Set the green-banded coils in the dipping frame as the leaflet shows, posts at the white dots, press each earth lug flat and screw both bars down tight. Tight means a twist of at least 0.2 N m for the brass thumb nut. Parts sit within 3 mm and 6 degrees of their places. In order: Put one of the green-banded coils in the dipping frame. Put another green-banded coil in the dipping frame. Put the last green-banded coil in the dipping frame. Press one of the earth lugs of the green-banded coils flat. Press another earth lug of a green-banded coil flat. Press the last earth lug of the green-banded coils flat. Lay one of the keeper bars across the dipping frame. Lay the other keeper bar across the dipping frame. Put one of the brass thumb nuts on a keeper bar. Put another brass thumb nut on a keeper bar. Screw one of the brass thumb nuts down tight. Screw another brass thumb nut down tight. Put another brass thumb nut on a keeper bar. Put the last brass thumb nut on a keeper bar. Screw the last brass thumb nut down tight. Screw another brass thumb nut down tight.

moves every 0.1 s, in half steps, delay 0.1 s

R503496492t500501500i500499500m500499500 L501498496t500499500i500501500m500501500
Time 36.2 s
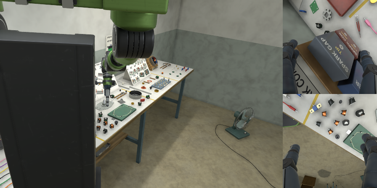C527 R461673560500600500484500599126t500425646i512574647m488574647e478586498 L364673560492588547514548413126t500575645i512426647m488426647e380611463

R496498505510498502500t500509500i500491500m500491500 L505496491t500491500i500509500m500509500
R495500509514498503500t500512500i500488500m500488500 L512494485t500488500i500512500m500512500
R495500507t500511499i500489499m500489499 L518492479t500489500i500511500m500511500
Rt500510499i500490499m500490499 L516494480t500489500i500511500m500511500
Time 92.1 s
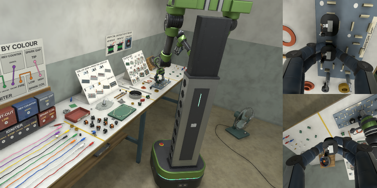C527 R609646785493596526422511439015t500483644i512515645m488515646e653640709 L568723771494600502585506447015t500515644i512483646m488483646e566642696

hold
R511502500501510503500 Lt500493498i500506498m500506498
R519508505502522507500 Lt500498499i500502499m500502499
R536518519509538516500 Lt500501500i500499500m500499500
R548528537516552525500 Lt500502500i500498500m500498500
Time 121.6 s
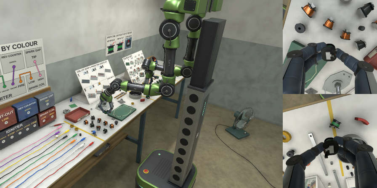C527 R536704696497600499433497426015t500484644i512516646m488516646e609646660 L456710581500600500400500505015t500516644i512484646m488484646e559646565

R508494646509618537500
R511494649509622542500
R520496646506628540500
R525496642502632542500
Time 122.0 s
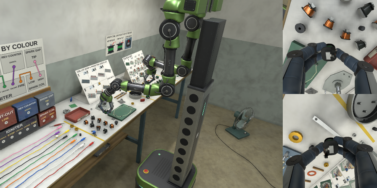C527 R536703719481598510404483480015t500484644i512516646m488516646e603646663 L456710581500600500400500505015t500516644i512484646m488484646e559646565

R533498633497636539500
R540498624492638537500
R546498611486638533500
R553500600480638528500
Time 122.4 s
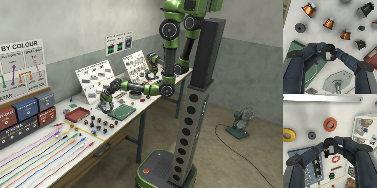C527 R541703743474592529425462554015t500484644i512515646m488516646e598646671 L456710581500600500400500505015t500516644i512484646m488484646e559646565

R559500587475636524500
R566502576466636518500
R572504565460634512500
R577504555451632507500
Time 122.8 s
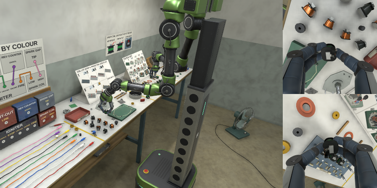C527 R548703756483593532478464591015t500484644i512515646m488516646e597645678 L456710581500600500400500505015t500516644i512484646m488484646e559646565

R582506545447626500500
R581506537446618496500
R577508543454616495500
R568508554464618496500
